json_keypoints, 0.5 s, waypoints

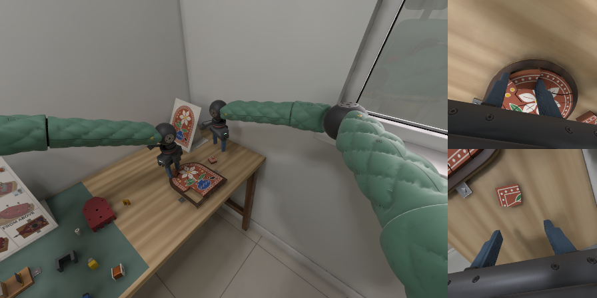R 936 -125 834, 0 0 -100, 92 40 0, 70. L 801 109 813, 0 0 -100, 80 -60 0, 44. Base. Camera 152 -14 1425, 78 -13 -61, -17 -99 0
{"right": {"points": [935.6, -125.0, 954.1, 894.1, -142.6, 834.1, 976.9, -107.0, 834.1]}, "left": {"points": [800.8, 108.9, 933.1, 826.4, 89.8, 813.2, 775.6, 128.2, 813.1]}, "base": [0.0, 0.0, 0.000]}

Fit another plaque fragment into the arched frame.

{"right": {"points": [935.5, -125.1, 954.2, 894.1, -142.6, 834.1, 976.8, -107.0, 834.2]}, "left": {"points": [800.6, 107.3, 930.6, 822.3, 91.1, 810.6, 779.2, 123.7, 810.6]}}
